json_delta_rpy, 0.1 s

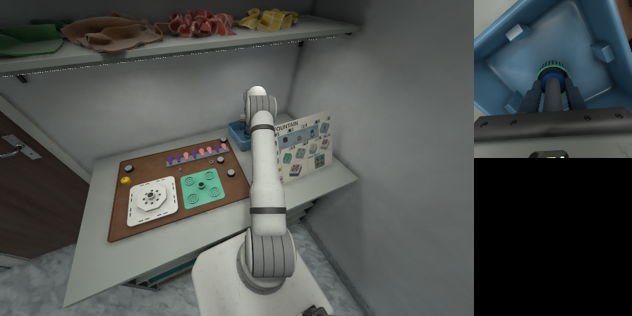R 713 -289 65, -1 0 -100, 42 91 0, 37. Base. Camera -4 117 707, 61 -28 -74, -41 -91 0

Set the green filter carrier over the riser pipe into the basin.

{"arm": {"position": {"x": 0.3, "y": -0.1, "z": 2.1}}}
